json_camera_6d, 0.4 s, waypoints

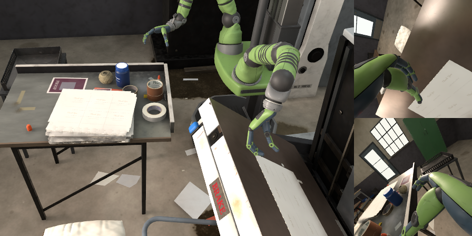R -125 -452 1996, -19 89 -42, -98 -16 10, 118, tips 15 -28 141, 23 110 144, 6 110 144. L 326 113 1174, 33 92 18, 94 -31 -16, 39, tips 15 -14 147, 23 -68 144, 6 -68 144. Camera 1120, 4 -75 -66
{"right": {"position": [-0.125, -0.452, 1.996], "rotation": [-0.016, -0.429, -0.903, -0.982, -0.164, 0.096], "gripper": 0.118, "thumb": [0.015, -0.028, 0.141], "index": [0.023, 0.110, 0.144], "middle": [0.006, 0.110, 0.144]}, "left": {"position": [0.326, 0.113, 1.174], "rotation": [0.096, -0.226, 0.969, 0.938, -0.307, -0.164], "gripper": 0.039, "thumb": [0.015, -0.014, 0.147], "index": [0.023, -0.068, 0.144], "middle": [0.006, -0.068, 0.144]}}

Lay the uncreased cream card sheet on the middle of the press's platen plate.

{"right": {"position": [-0.126, -0.453, 1.996], "rotation": [-0.016, -0.430, -0.902, -0.982, -0.164, 0.096], "gripper": 0.118, "thumb": [0.015, -0.028, 0.141], "index": [0.023, 0.110, 0.144], "middle": [0.006, 0.110, 0.144]}, "left": {"position": [0.321, 0.077, 1.146], "rotation": [0.151, -0.229, 0.962, 0.903, -0.364, -0.228], "gripper": 0.042, "thumb": [0.015, -0.013, 0.147], "index": [0.023, -0.069, 0.144], "middle": [0.006, -0.069, 0.144]}}
